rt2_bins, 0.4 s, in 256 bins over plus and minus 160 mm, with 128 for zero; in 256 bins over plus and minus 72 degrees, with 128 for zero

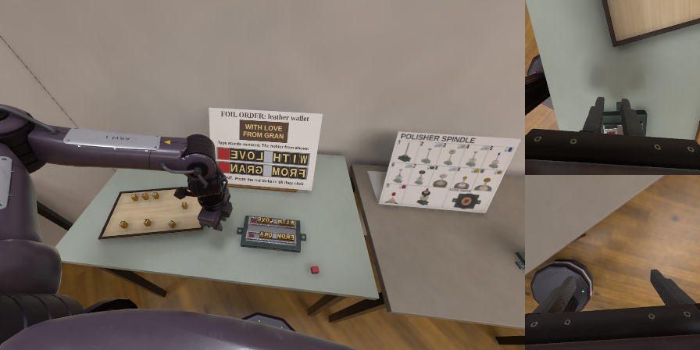R 223 -640 85, 0 0 -100, -39 -92 -1, 110. L 391 202 92, 1 0 -100, 100 -4 1, 24. Base. Head 11 49. Camera 131 15 656, 64 13 -75, 20 -98 0

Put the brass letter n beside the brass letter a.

0 128 128 128 128 128 128 0 125 209 128 128 128 116 200 128 128 128 128 128
